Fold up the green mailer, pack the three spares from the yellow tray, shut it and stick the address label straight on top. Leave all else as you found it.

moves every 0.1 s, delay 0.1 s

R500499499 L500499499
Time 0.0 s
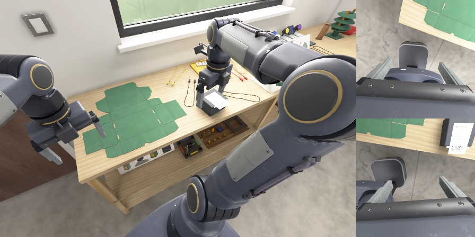C549 R531600362500600500575500567110e549531286 L436597308500600500574500567110e432531230 E458549

R500497498 L500497499
R500491498e500492500 L500491499e500492500
R500483499e500483500 L500483498e500483499
R500476499e500478500 L500477498e500478499
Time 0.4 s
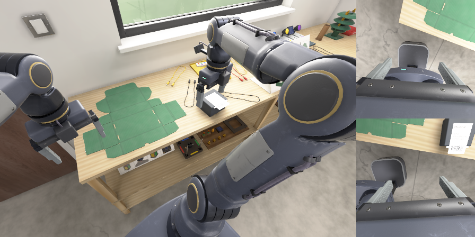C549 R531599362500600500575500567110e549532286 L436596308500600500574500567110e432532230 E458550

R500472498e500478499 L500473498e500478499
R500475498e500479499 L501475499e500479500
R500478499e500479500 L501478499e500479500
R500479499e500479500 L500480498e500479500
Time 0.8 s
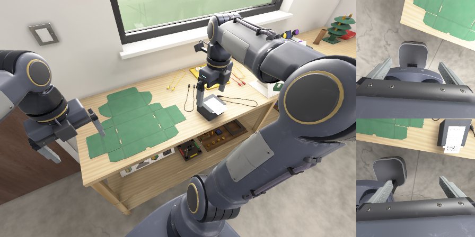C549 R531598362500600500575500567110e549532286 L436595308500600500574500567110e432532230 E458549

R500478499e500479500 L499479498e500479500
R500479498e500479500 L500479498e500479500
R500482498e500479500 L500482499e500479500
R500488499e500482501 L500489499e500482500
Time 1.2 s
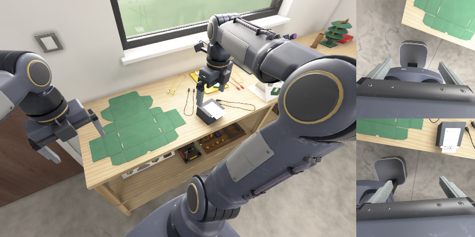C549 R531599362500600500574500567110e549532286 L436595308500600500574500567110e432532229 E458549

hold
hold
L500499498
hold
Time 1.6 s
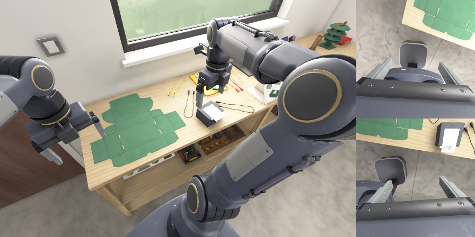C549 R531600362500600500575500567110e549531286 L436597308500600500574500567110e432531230 E458549

hold
B502498498
B508491490
B517479477
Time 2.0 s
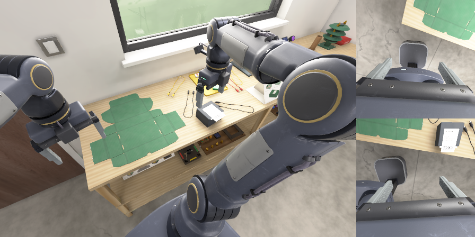C549 R531600362500600500575500567110e549531286 L436597308500600500574500567110e432531230 E458549

B526467465
R502502504 B531459457
B534456453
B534456454
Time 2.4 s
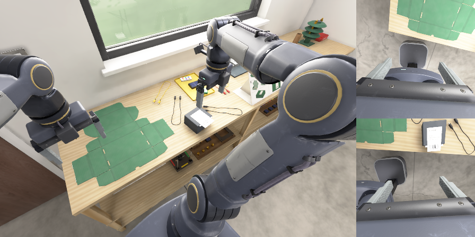C549 R531600362500600500575500567110e548531284 L436597308500600500574500567110e432531225 E458549

B530462459
B523470468
B515481479
hold
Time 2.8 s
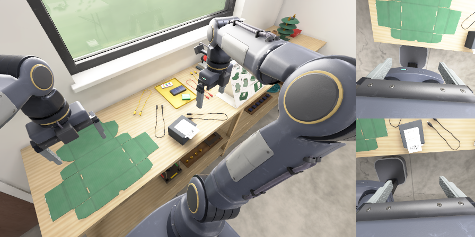C549 R531600361500600500575500567110e549531284 L436597307500600499574500567110e432531228 E458549

hold
hold
hold
hold
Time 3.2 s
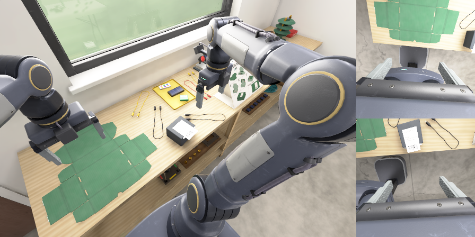C549 R531600361500600500574500567110e549531286 L436596307500600500574500567110e432531230 E458549

hold
hold
hold
E504500
E523501
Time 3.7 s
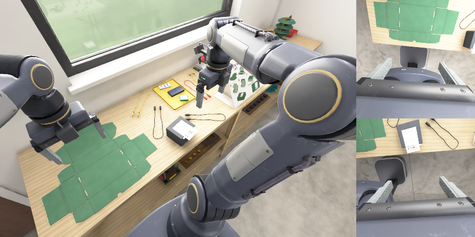C549 R531600362500600500575500567110e549531286 L436597308500600500574500567110e432531230 E458549

E554503
E588505
E615506
E627507
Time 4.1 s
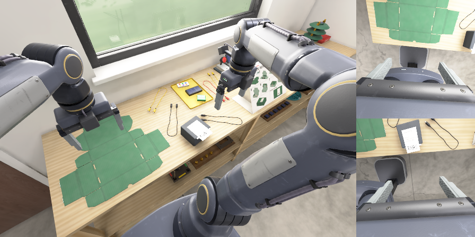C550 R555600354500600500585500552110e558531277 L451597319500600500585500552110e433531243 E469550

E623507
E603506
E569504
hold
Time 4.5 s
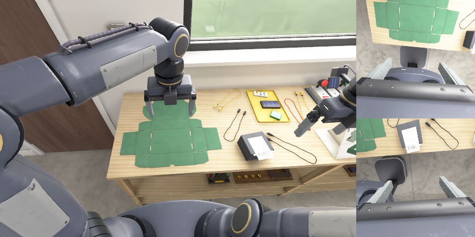C551 R609599312500600500600500503110e574530243 L502596333500600500600500503110e448530276 E499552

hold
hold
hold
hold
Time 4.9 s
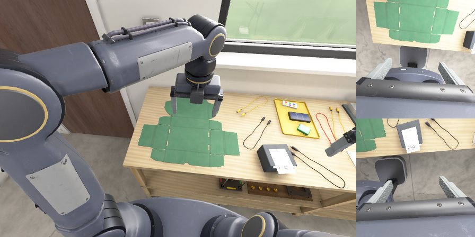C552 R618599298500600500600500490110e575530234 L514596332500600500600500490110e454530283 E506552

hold
R486513519500500500460 L491515514500500499460
R472527538500500501460 L483530528500500499460
R466533548500500501460 L478537536500500499460
R466532547501500501500 L479536535500500498500
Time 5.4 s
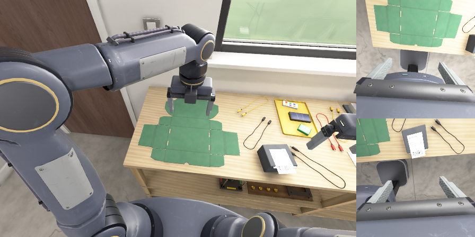C552 R613605306499600500599501490110e578531239 L511602338501600500599499490109e454531286 E506552

R465533547501500502500 L478537534500500498465
R466532546501500502462 L479535533
R466532547 L479535534501500499500
R466532547501500501500 L480536535501500498500
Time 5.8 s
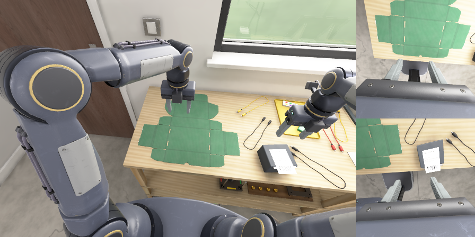C552 R597621329497600500599503490062e587534254 L502620355503600499599497490060e455535295 E506552

R466532547501500502500 L479536534
R467532547 L479535534500500498500
R467532547501500501500 L480535533
R466532547501500501500 L480536534
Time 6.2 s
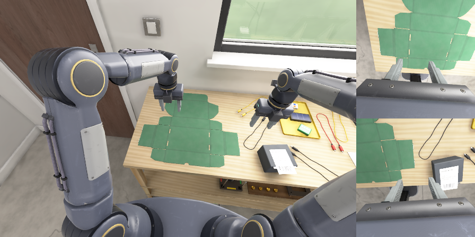C552 R583635349495600500599505490060e592541276 L493636370506600499599494490060e456542306 E506552

R467532547501500501500 L480536534501500499500
R467533547501500502500 L479536534501500498500
R468532546 L480537532500500498500
R468535545501501501500 L482540530
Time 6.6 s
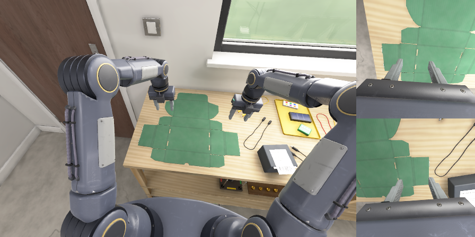C552 R569650369493600500599507490060e589553298 L484652384507600499599493490060e456553319 E506552

R474542538501500501500 L488545522501500499500
R481551528501500501500 L492549513
R491558514 L497551505
R497559505e499539521 L499550500
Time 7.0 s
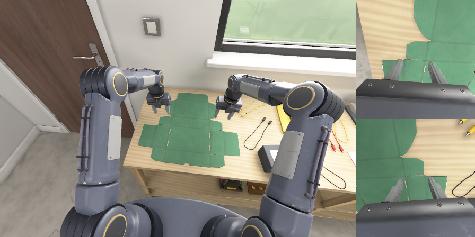C552 R558669384491600500599509489060e582569316 L480672393509600499599491490060e455567330 E506552

R502537500 L500530499
hold
hold
hold
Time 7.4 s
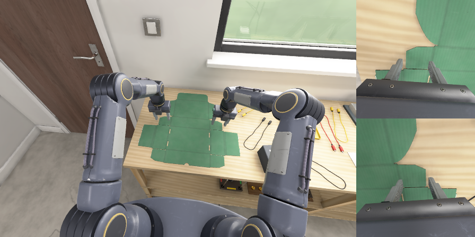C552 R558683384491600501599509489060e581580321 L480683393509600499599491490060e456575334 E506552

L500499499
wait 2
R500498498 L500498498
hold
R500499499
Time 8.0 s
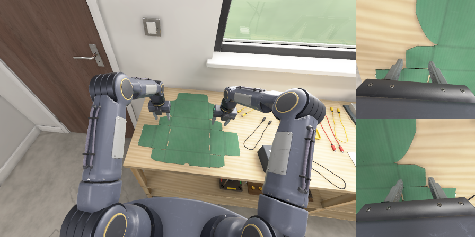C552 R558683384491600501599509489060e581580321 L480683393509600500599491490060e456575334 E506552

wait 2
R501510499 L500511500499501500500
R501520499 L500521500
R497517500500500499500 L504518499
R492504501500500497500 L507505498501500502500
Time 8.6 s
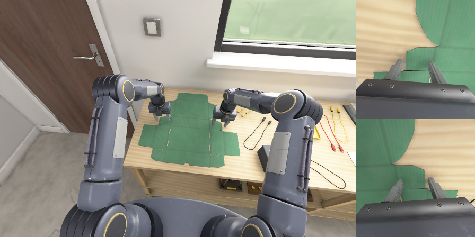C552 R559687384491600501599509489060e581582322 L480688393508600498599491489060e456579336 E506552

R492500500499500493500 L506500498501500507500
R495496499499500490500 L505496498501500511500
R497491499499500489500 L503491499502500511500
R496486500499500492500 L505487498501500508500
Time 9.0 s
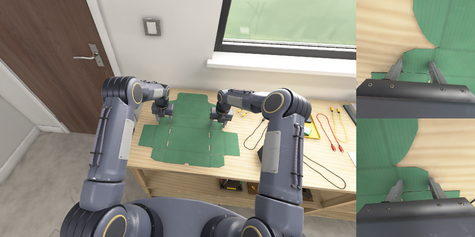C552 R557688385502600500599498489060e574582324 L481688393498600500599502489061e464579335 E506552

R491479500500499501500 L509479498500500498500
R485473501502499510500 L514473498499500490500
R479473501502500510500 L520473497499500490500
R479478501501500507500 L520478496499500493500
